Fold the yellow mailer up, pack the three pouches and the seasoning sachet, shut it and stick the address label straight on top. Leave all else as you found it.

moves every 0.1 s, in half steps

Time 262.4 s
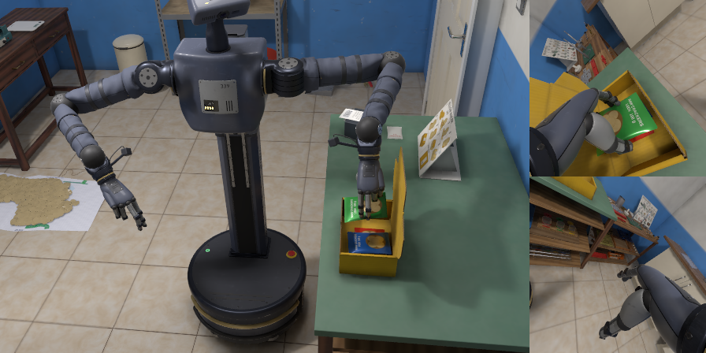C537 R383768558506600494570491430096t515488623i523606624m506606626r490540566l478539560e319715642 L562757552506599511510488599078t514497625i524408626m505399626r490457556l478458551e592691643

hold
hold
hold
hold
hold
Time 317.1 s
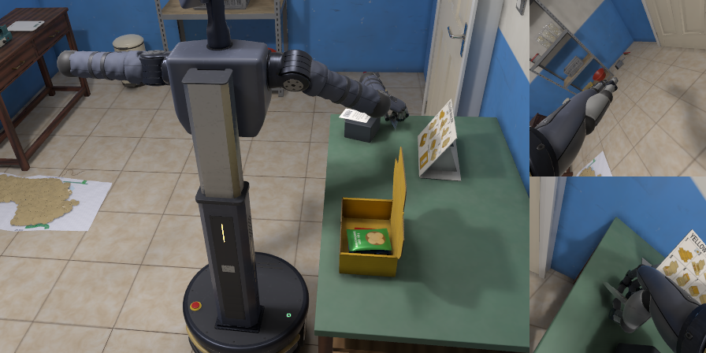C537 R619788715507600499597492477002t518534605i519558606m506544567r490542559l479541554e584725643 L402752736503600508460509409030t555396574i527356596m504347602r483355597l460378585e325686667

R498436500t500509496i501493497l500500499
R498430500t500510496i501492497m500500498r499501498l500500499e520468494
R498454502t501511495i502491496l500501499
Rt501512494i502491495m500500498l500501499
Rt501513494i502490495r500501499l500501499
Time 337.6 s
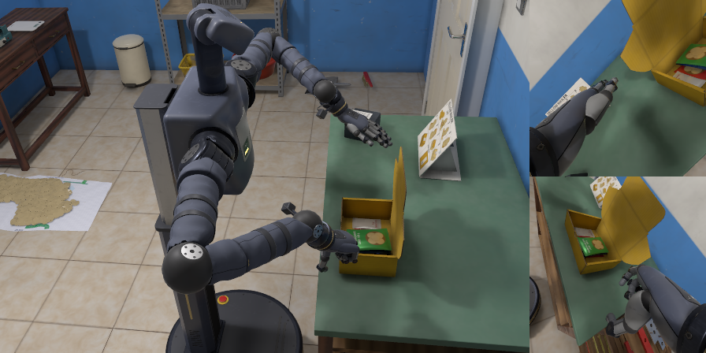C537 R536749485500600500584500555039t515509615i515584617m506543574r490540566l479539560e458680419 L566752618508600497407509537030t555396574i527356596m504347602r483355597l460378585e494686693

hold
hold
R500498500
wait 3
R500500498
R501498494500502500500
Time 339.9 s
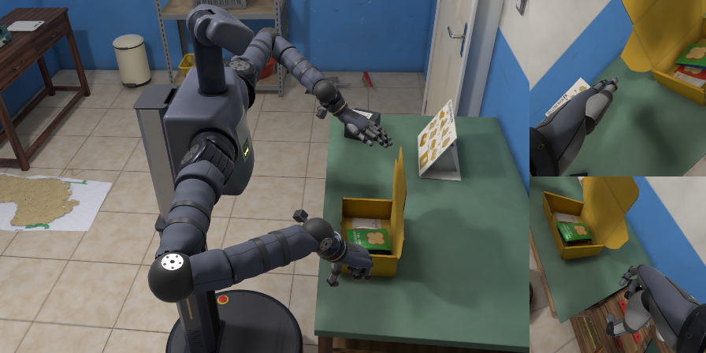C537 R541743466498600496588504548039t515509615i515584617m506543574r490540566l479539560e451686420 L566752618509600497407509537030t555396574i527356596m504347602r483355597l460378585e494686693

R513486497504494501500e510490500
R514484503506490501500e519480498
R515484507506488501500
R516484512506486501500
R517482516506484501500
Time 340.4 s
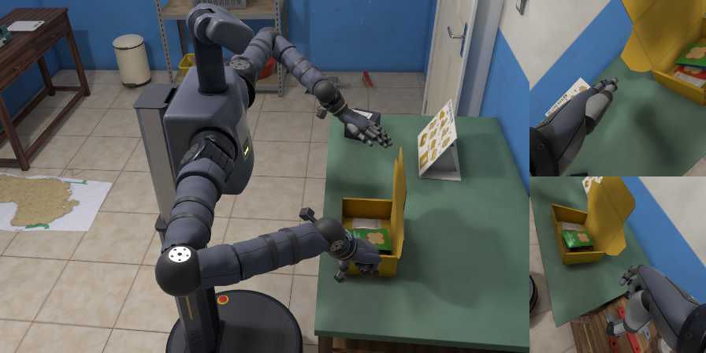C537 R545739467497600501583502556039t515509615i515584617m506543574r490540566l479539560e456681419 L566752618508600497407509537030t555396574i527356596m504347602r483355597l460378585e494685693

R518478520504482499500
R518476522504482499500
R516474522502480498500
R515474524502480498500
R515474524502480498500
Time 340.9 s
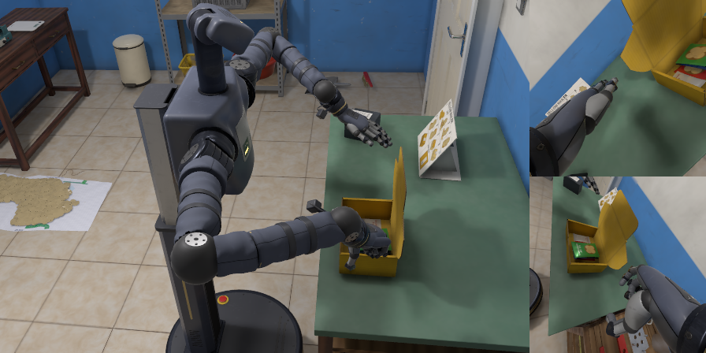C537 R550732473497600503571500570039t515509615i515584617m506543574r490540566l479539560e464673420 L566752618509600497407509537030t555396574i527356596m504347602r483355597l460378585e494685693

R514474523500478498500
R512472523500480498500
R512472521500482498500
R510474519498482498500
R508476518498482498500
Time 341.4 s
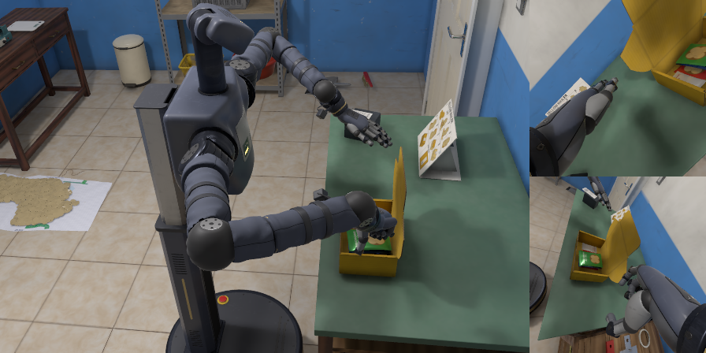C537 R553725479499600502557499582039t515509615i515584617m506543574r490540566l479539560e472667422 L566752618509600497407509537030t555396574i527356596m504347602r483355597l460378585e494685693

R505480515498486498500
R506482511498488500500
R504484509498490500500
R502486509498492500500
R501490504498494498500
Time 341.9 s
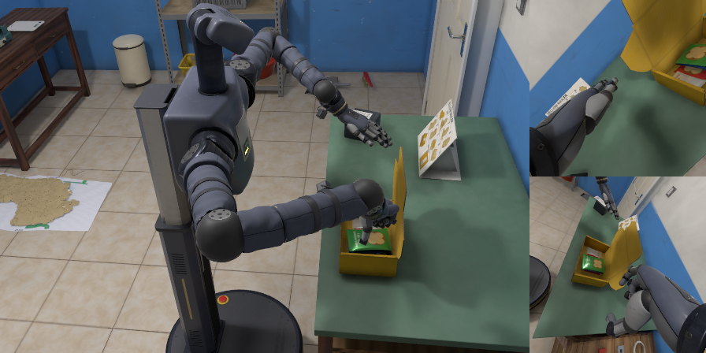C537 R554720482499600500548500588039t515509615i515584617m506543574r490540566l479539560e476664423 L566752618508600497407509537030t555396574i527356596m504347602r483355597l460378585e494685693

R502494502
hold
hold
hold
Lt500500501i499503504
Lt502507506i494519518m499519515r500507507l500501501
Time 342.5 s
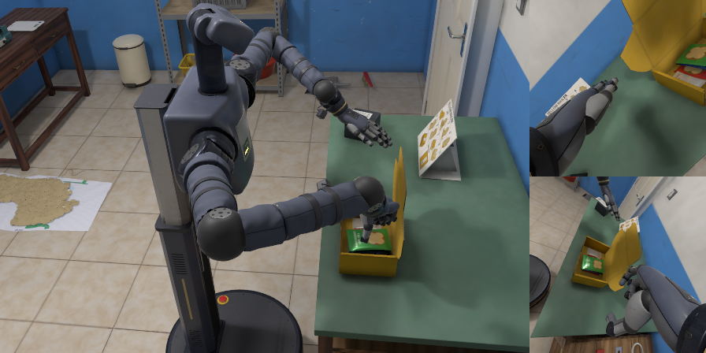C537 R555719483500600500546500589039t515509615i515584617m506543574r490540566l479539560e476663424 L566752618508600497407509537029t555397575i526358599m504348603r483355598l460378585e494685693

Lt498520512i490550530m499567522r502540523l501515512
Lt488534512i491578524m501599492r505586509l509558516
Lt475542504i496569510m503582455r507592465l516579487
Lt472539495i501542499m501538453r505557447l514560461
Lt481525495l511523461
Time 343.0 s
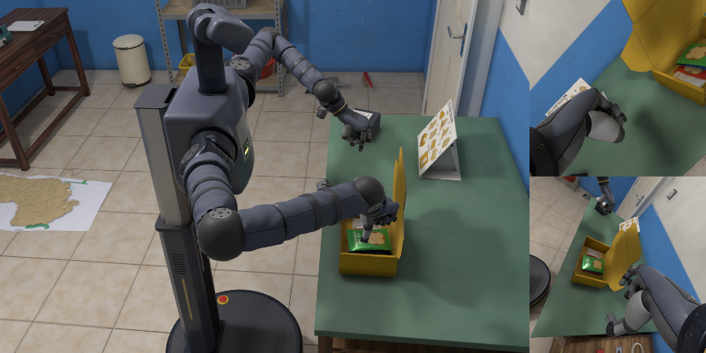C537 R555720483500600500546500589039t515509615i515584617m506543574r490540566l479539560e476663424 L566752618509600497407509537000t529448584i517446626m506456578r490460573l477461570e494685693

Lt489512496i500504499
Lt496503497i500502500m501501498r500500496l501500495
Lt497503498i500504499
R499500496
R498498489498502500500 Lt499501500
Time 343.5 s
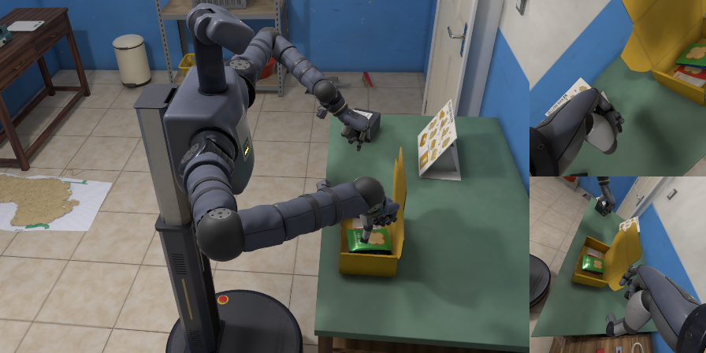C537 R555720482500600500547500589039t515509615i515584617m506543574r490540566l479539560e476664423 L566752619508600497407509537000t521456580i517451625m507457574r490460566l478461560e494685693

R496496481498504500500
R494494472498506500500e480500496 Li500501500
R491492463496508499500e473502494
R488492459496510499500e467506493
R485494454496512499500e464506495
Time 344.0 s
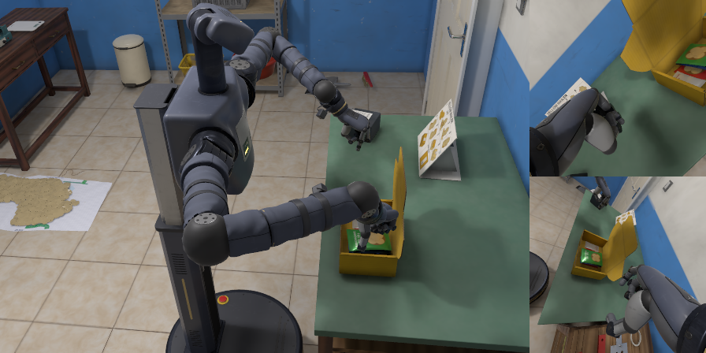C537 R552718473501600497553502585039t515509615i515584617m506543574r490540566l479539560e470665422 L566752618508600497407509537000t521456580i517452624m507457574r490460566l478461560e494685693

R484494452496512499500e462510494
R480494451498512502500e461522492
R477496452500514502500e461530492
R479500455500514500500e460534494
R480504461502512500500e466538495
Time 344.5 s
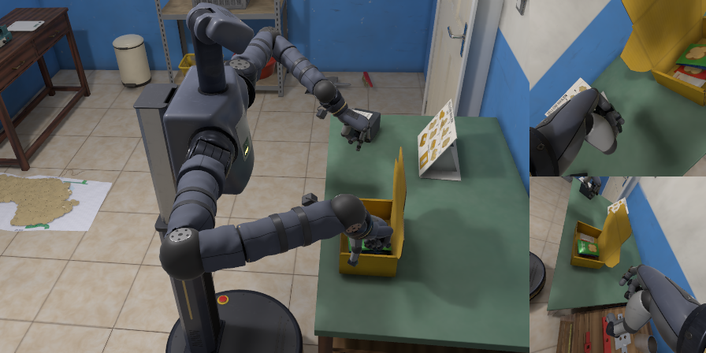C537 R547717460501600497563502577040t515509615i515584617m506543574r490540566l479539560e459671420 L566752618508600497407509537000t521456580i517452624m507457574r490460566l478461560e494685693

R480508469504510501500e470544498
R483512476504508501500e478548499
R487512485506506501500e482552498
R491514496508504502500
R495516505506502501500e504562503 Le500498500
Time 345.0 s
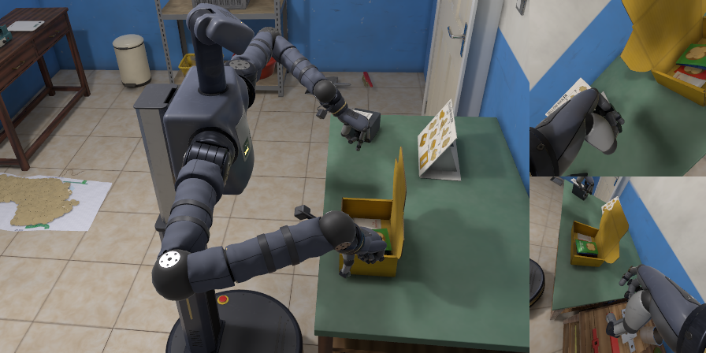C537 R543720456500600503568498573040t515509615i515584617m506543574r490540566l479539560e453684420 L566752618508600497407509537000t521456580i517452624m507457574r490460566l478461560e494686693

R501516515506498501500e513574505
R509512524506494501500e527564506 Le498500500
R514512531506492501500e533548507
R515508536504490501500e539544508
R518502541502490500500e545538509
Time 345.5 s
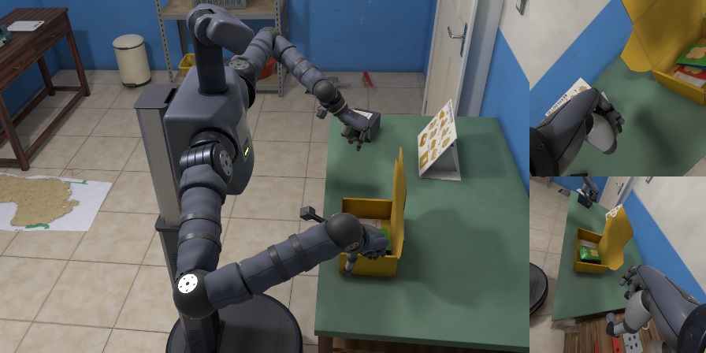C537 R546723464499600507563495578040t515509615i515584617m506543574r490540566l479539560e460700421 L566752618509600497407509537000t521456580i517452624m507457574r490460566l478461560e494685693

R520500543500488500500e547530510
R522496543498488500500e552528513
R522494543498488498500e549520512
R520492541496488497500e547514512
R517490538496488499500e547508512 L500500500
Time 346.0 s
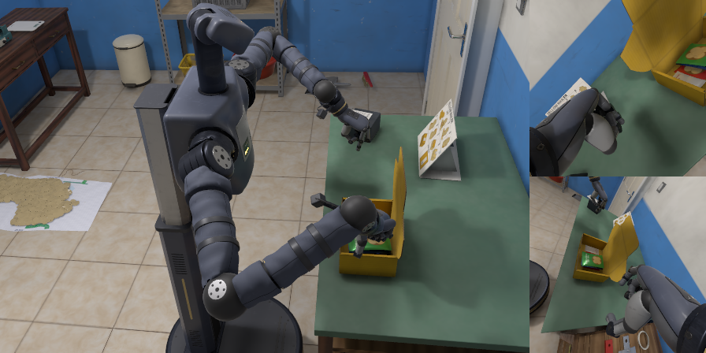C537 R551722475499600505554497584040t515509615i515584617m506543574r490540566l479539560e473707424 L566752618508600497407509537000t521456580i517452624m507457574r490460566l478461560e494685693

R513490535496488499500e543504511
R512490529495490497500e537502510
R511490525495492497500e531500508
R508492520496494499500e523498507
R505494513498496500500
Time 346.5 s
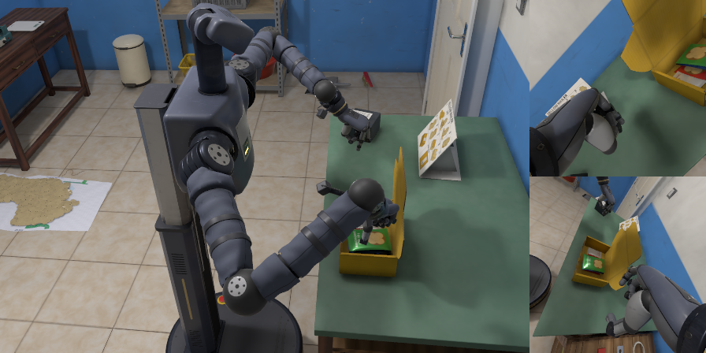C537 R554720482500600500547500588040t515509615i515584617m506543574r490540566l479539560e483707427 L566752618509600497407509537000t521456580i517452624m507457574r490460566l478461560e494685693

R503496507
hold
hold
R500500500 L501496486500516500500
L499492473500534500500
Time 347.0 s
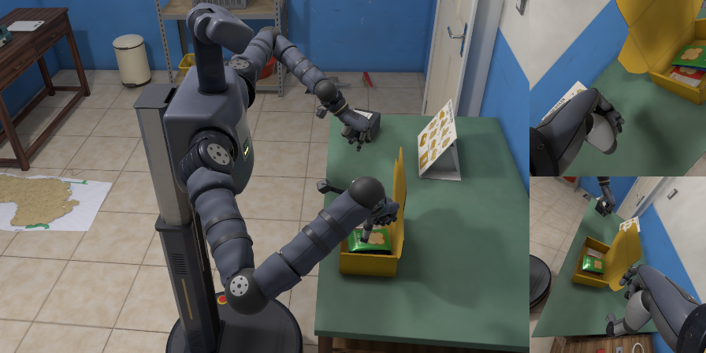C537 R555719482500600500546500589040t515509615i515584617m506543574r490540566l479539560e484707427 L566752616508600496411509544000t521456580i517452624m507457574r490460566l478461560e495685693

L500490469500540500500
L502492470500538500500
L502492470500538500500
L500492469500540500500
L500490469498540500500
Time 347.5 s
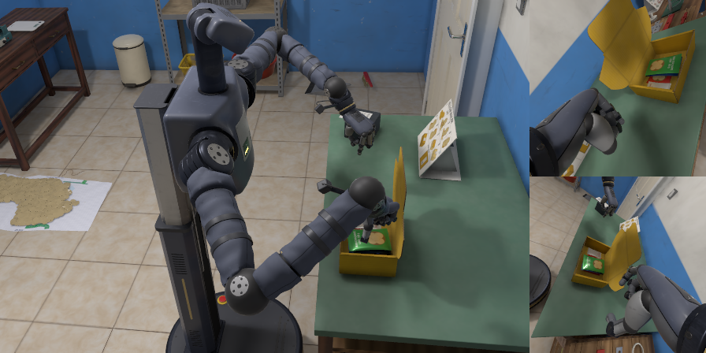C537 R555720482500600500546500589040t515509615i515584617m506543574r490540566l479539560e484707428 L566749608506600494433509574000t521456580i517452624m507457574r490460566l478461560e500685691

L501490467498540500500
L499492467500540500500
L499492465500538500500
L498490459494532499500
L496486448489524496500
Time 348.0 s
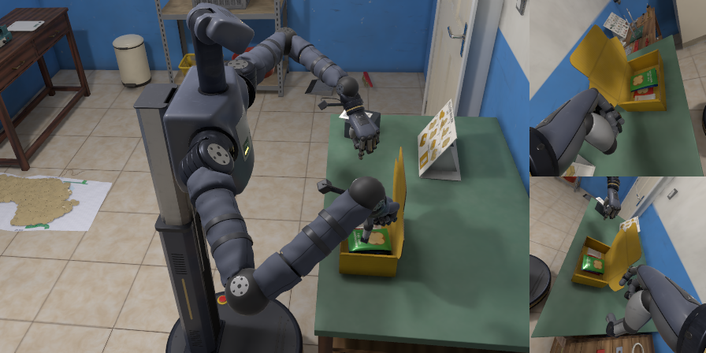C537 R555720482500600500546500589040t515509615i515584617m506543574r490540566l479539560e484707427 L566747598504599489461512591000t521456580i517452624m507457574r490460566l478461560e508685688

L493482433478510489500
L490482420470498486500
L489478414466492485500
L489474414464492484500
L491468427462490484500e506548491
